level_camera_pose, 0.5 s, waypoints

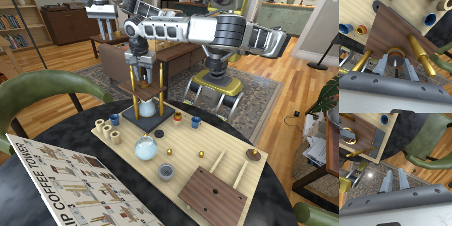R -267 192 747, 0 100 0, -100 0 -3, 17. L -97 319 615, 5 98 17, -95 -1 32, 42. Base. Camera 1296, 2 64 77, 100 -4 0
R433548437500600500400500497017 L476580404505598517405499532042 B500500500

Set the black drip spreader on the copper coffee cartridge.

L476580404505598517405499532053
